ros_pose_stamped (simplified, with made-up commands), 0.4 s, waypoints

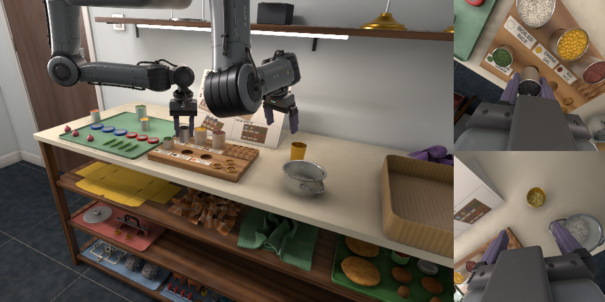R 315 -338 959, 32 -13 -94, -39 -92 0, 94. L 205 -8 900, 0 1 -100, 51 -86 0, 41. Base. Camera -593 -548 1289, 82 38 -43, 43 -90 3
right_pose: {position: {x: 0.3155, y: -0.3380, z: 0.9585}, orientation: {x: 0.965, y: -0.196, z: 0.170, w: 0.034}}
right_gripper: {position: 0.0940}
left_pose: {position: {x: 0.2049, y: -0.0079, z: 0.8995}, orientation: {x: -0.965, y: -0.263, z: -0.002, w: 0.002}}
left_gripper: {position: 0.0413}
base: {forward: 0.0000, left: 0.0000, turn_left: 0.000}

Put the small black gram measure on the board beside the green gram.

right_pose: {position: {x: 0.3152, y: -0.3374, z: 0.9581}, orientation: {x: 0.965, y: -0.196, z: 0.170, w: 0.033}}
left_pose: {position: {x: 0.1995, y: -0.0200, z: 0.8727}, orientation: {x: -0.965, y: -0.263, z: -0.001, w: 0.000}}
left_gripper: {position: 0.0317}
